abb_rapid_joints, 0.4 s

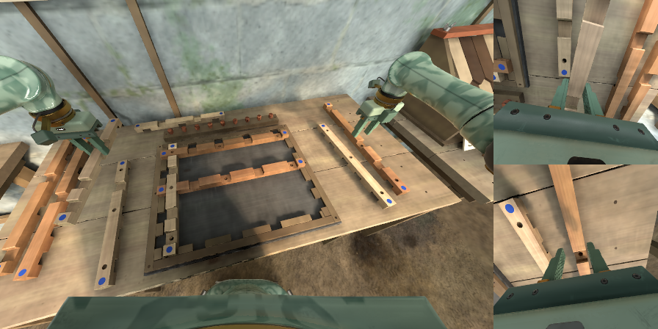R joints 90 44 -77 54 115 -107 -150, 625 -416 41, 0 0 -100, 24 -97 0, 43. L joints 91 71 -79 94 122 -110 66, 501 443 81, 0 0 -100, -13 99 0, 27. Torso joints 242. Base. Head 0 54. Camera 181 0 454, 59 0 -81, 0 -100 0
T_ROB_R: MoveAbsJ [90.1,43.7,-77.3,54.3,114.7,-107.5,-149.7], vmax, fine, tool0;
T_ROB_R: g_MoveTo 42.6;
T_ROB_L: MoveAbsJ [91.3,70.9,-79.4,94.1,121.9,-110.2,66.0], vmax, fine, tool0;
T_ROB_L: g_MoveTo 27.5;
Set_torso [241.8];
Set_base [0.0,0.0,0.0];
Set_head [0.0,54.0];

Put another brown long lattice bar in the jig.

T_ROB_R: MoveAbsJ [89.5,43.3,-77.1,53.5,113.7,-106.4,-150.6], vmax, fine, tool0;
T_ROB_L: MoveAbsJ [93.4,61.5,-82.2,103.7,122.5,-111.2,86.8], vmax, fine, tool0;
T_ROB_L: g_MoveTo 0.0;
Set_base [0.0,0.1,0.0];
Set_head [-0.2,54.2];
